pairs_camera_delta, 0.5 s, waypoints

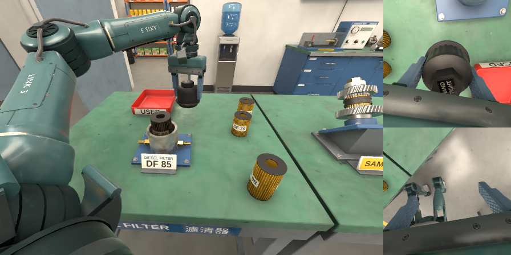R 441 49 82, 0 81 59, 83 33 -45, 110. L -13 -117 515, 1 81 58, -94 -20 29, 73. Base. Head 34 36. Camera 339, 0 -81 -59

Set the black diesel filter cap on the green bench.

R: position x=+0 y=+0 z=+0 | L: position x=+8 y=+52 z=+56 rotation rx=+0.2 ry=+9.9 rz=+7.2 grip=-10 | head pan=-0.2 tilt=+0.0
